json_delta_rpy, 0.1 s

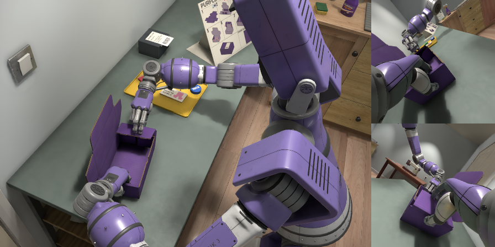R 488 -79 89, -7 58 -81, -11 80 59, 57, tips 15 11 124, 23 83 125, 6 83 125, -10 40 66. L 455 141 43, 3 -21 -98, -3 98 -21, 3, tips 18 -38 123, 24 -57 125, 7 -56 123, -10 -44 55. Base. Camera 154 612 994, 16 -64 -75, -94 -33 8

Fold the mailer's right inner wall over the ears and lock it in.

{"right": {"position": {"x": -0.8, "y": 9.8, "z": -10.9}, "rotation": {"roll": -1.7, "pitch": 0.0, "yaw": 1.0}}, "left": {"grip": 0.00}}
